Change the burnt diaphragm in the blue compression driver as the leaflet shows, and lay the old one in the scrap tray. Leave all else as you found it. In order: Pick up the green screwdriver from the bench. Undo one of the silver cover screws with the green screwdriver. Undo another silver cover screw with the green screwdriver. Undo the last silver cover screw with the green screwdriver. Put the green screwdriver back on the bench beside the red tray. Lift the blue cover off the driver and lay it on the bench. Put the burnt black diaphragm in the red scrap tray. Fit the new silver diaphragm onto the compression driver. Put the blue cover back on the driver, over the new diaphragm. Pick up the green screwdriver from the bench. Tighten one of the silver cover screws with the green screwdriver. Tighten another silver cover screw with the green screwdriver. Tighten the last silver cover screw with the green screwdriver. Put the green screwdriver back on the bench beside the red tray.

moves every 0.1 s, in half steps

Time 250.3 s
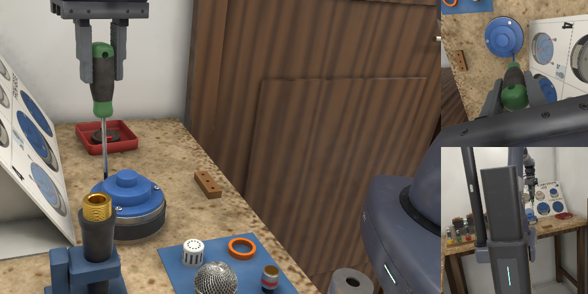C525 R468545392500600500420500440032e544452379

hold
R505502502500548500500
R508502503500596500500
R510502503500614500500
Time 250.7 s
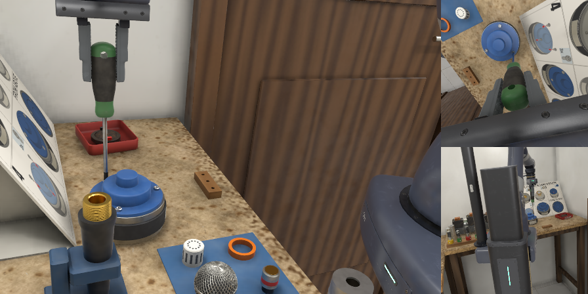C525 R469545392500600500402500482032e545452379

R512502502500614500500
R511502500498612501500
R512502497498616501500
R509502496500616500500
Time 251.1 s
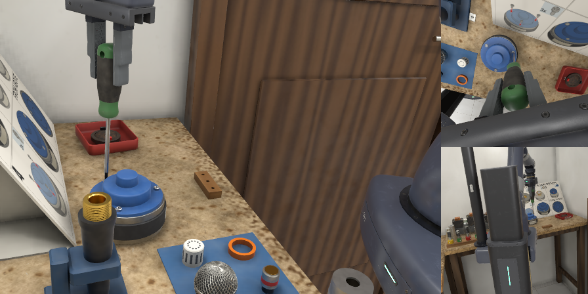C525 R471545392499600501421499562032e546451379

R509502494498614501500
R508502493498614501500
R505502491498614501500
R503502490497616499500
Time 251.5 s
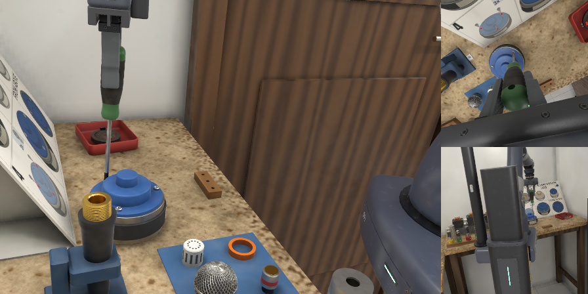C525 R471545390499600501495499600032e547450378

R503502490497616499500
R501502491498616501500
R499502492496614501500
R497502493496612501500
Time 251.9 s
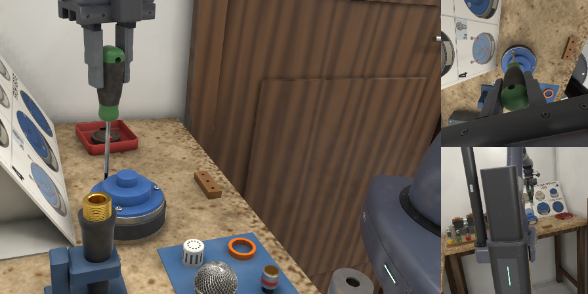C525 R471545389500600501573499569032e547451378

R495502493498614501500
R496502495498612501500
R495502498497614503500
R495502498497616503500
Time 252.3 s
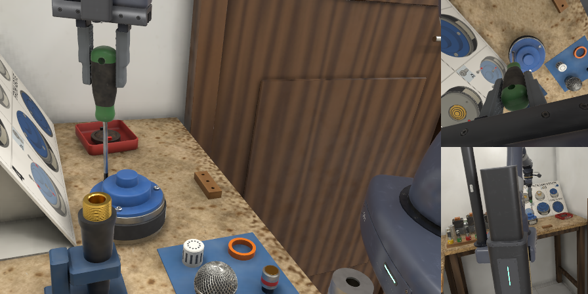C525 R470545388500600501599500490032e546451378

R494502500498614501500
R492502501498612501500
R494500502499606503500
R499494503499566503500
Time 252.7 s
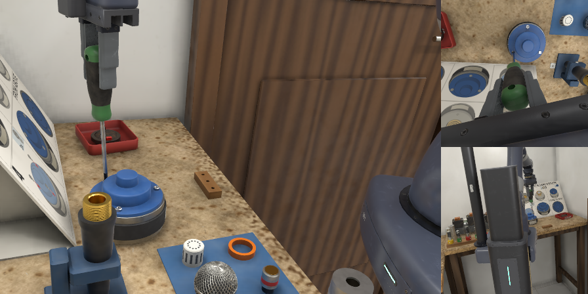C525 R468545389500600501564501423032e544452378

R500488500498516501500
R504488499498458501500
R507494497500410500500
R509496496500392500500
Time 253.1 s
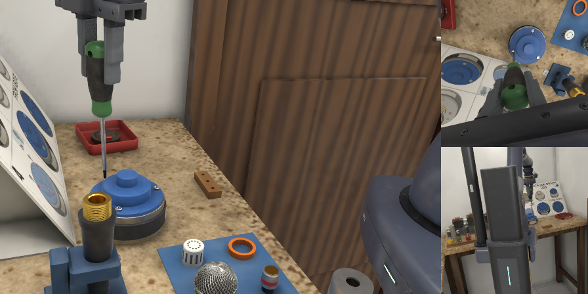C525 R469544388500600500589500454032e545451378

R510498498500388500500
R511498500500386500500
R510498503499386498500
R509498505499388498500
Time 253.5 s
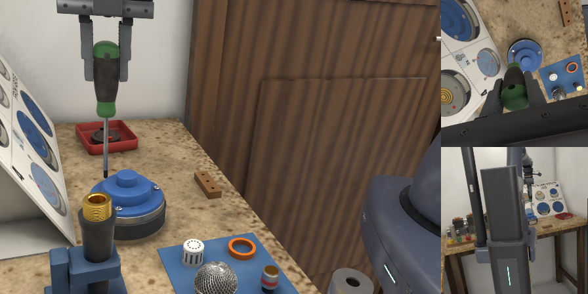C525 R470543388500600500593500537032e547451378

R507500506500390500500
R507498506500386500500
R507498508500386500500
R506498509500386500500
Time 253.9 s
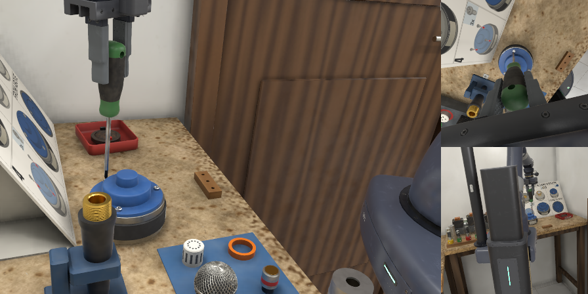C525 R472544389500600500532500595032e548450378

R502498510500388500500
R499498509500386500500
R499500507500386500500
R499500507502386499500
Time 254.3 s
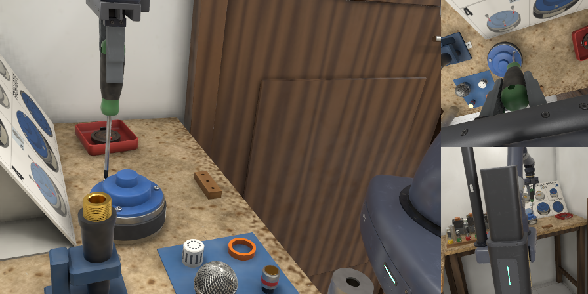C525 R471544391500600500449500586032e547450379

R496498506502388499500
R495498504500390500500
R495498504499388498500
R494498502500386500500
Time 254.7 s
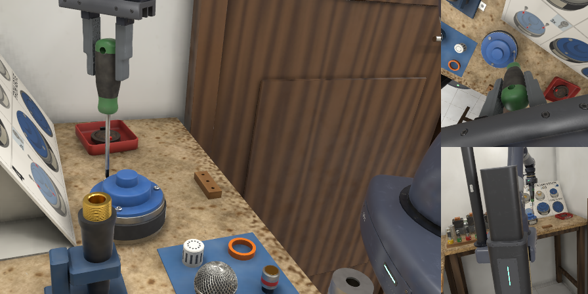C525 R470544392500600500402500518032e546451379

R494498500500386500500
R495498498500390500500
R495500498500396500500
R497506497500432500500
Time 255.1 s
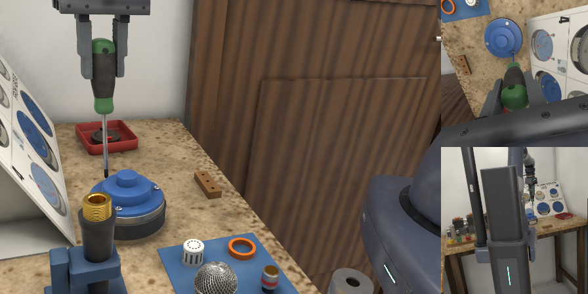C525 R468544392500600500417500444032e545452379

R500512500
hold
R503502501500500500500
hold
hold
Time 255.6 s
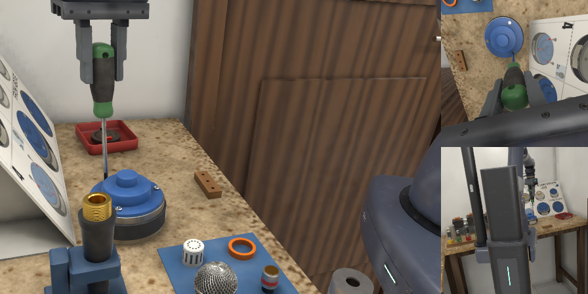C525 R468545392500600500420500440032e544452379

R505502502500548500500
R508502503500596500500
R510502503500612500500
R511502500500614500500
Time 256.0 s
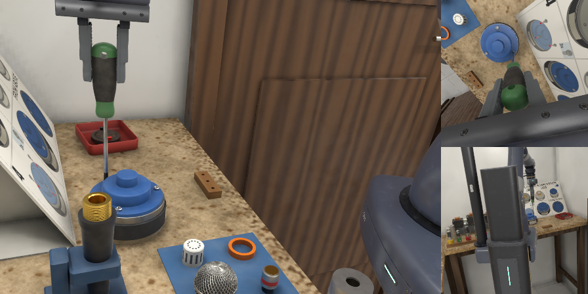C525 R469545392499600501400500491032e545452379

R510502498500616500500
R510502498498614501500
R509502496498614501500
R509502494498616501500
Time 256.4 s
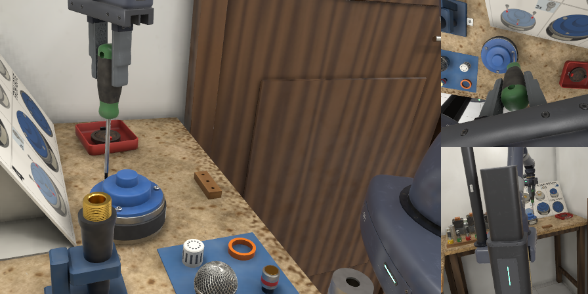C525 R471545392499600501428499570032e546451379

R508502493498616501500
R505502491498614501500
R503502490497616499500
R503502490497616499500
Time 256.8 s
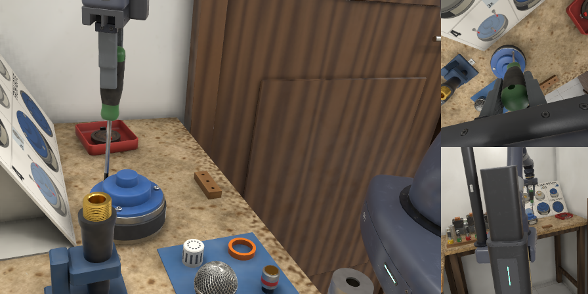C525 R471545390500600501506499600032e547451378

R501502491496614501500
R499502492496614501500
R497502493496616501500
R495502493498616501500
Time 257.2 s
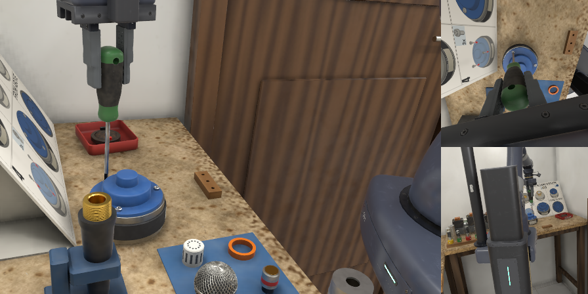C525 R471545389500600501580499560032e546451378

R493502494498612501500
R494502496499616503500
R495502498497612503500
R494502500497616503500
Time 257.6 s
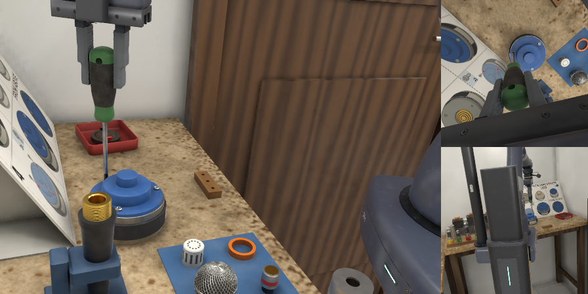C525 R469545388500600501598500480032e545452378

R492502501499614503500
R494500502499606503500
R496494501499568503500
R500488500498518501500
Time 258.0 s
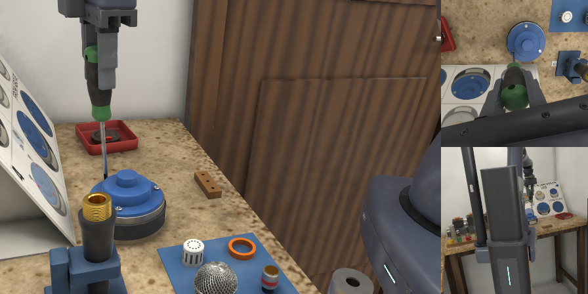C525 R468545389500600501561501421032e544452378

R504488499498456501500
R507494497498410501500
R509498496500392500500
R510498498500390500500
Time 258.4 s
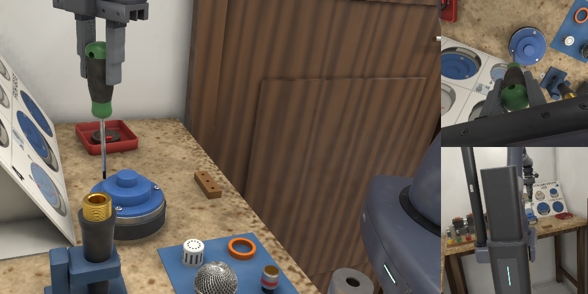C525 R469544388500600500594500465032e546451378

R509498501500388500500
R510498503500388500500
R509498505499390498500
R509498505499388498500
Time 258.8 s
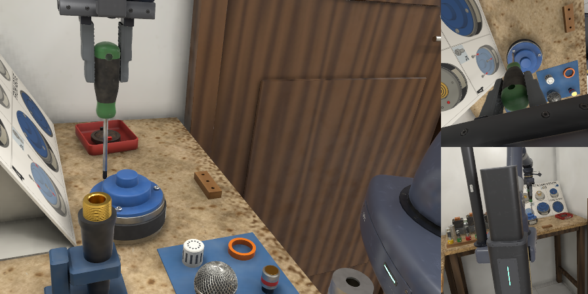C525 R471544388500600500588500547032e547451378

R507498506500388500500
R507498508500390500500
R506498509500388500500
R502498510500388500500
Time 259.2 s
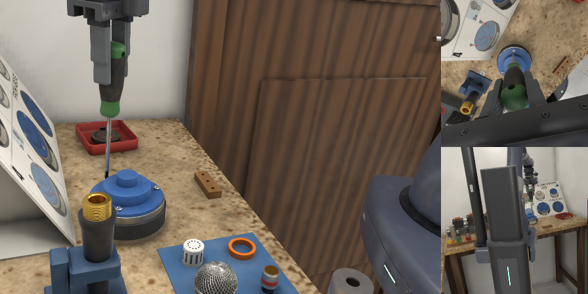C525 R472544390500600500523500597032e548450378

R499498509500386500500
R499500507500388500500
R499500507500388500500
R496498506500386500500
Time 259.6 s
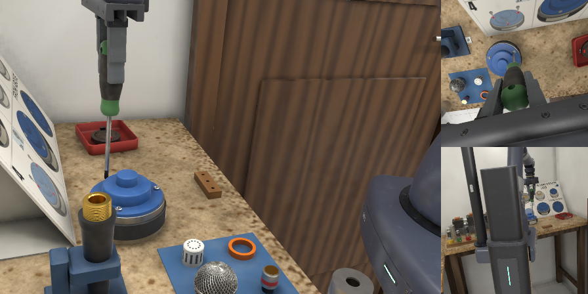C525 R471544391500600500440500580032e547451379

R495498504500388500500
R495498504500390500500
R493498503500386500500
R494498500500388500500
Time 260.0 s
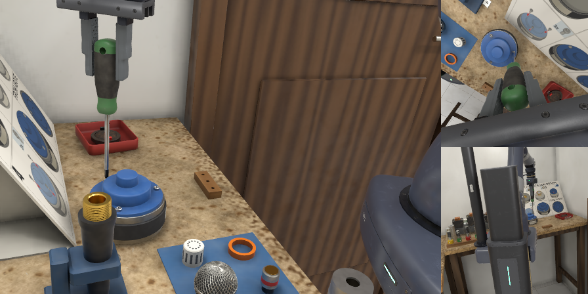C525 R469544392500600500400500507032e546452379

R495498498500388500500
R495500498500394500500
R497506497500436500500
R502512499500478500500
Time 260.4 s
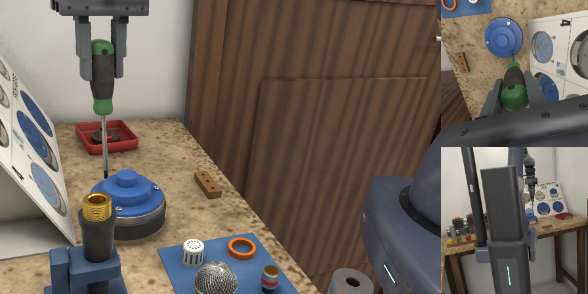C525 R468544391500600500419500442032e544452379

R503508501500496500500
hold
R502502499
hold
